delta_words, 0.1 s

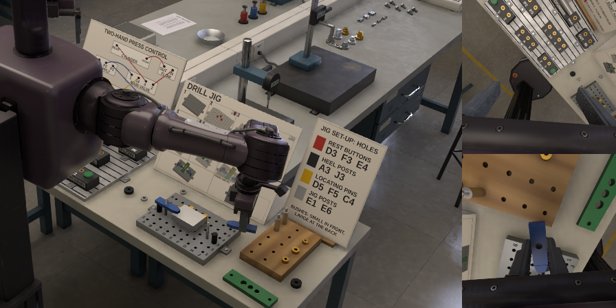R 134 1171 1381, 0 100 0, -24 0 -97, 22. L -410 820 1695, 0 100 0, 99 0 14, 110. Base. Camera 1274, 5 57 82, 100 -8 0

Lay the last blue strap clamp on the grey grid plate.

R left 52 up 7 away 13 cw 16 close 11 L right 0 B500500500
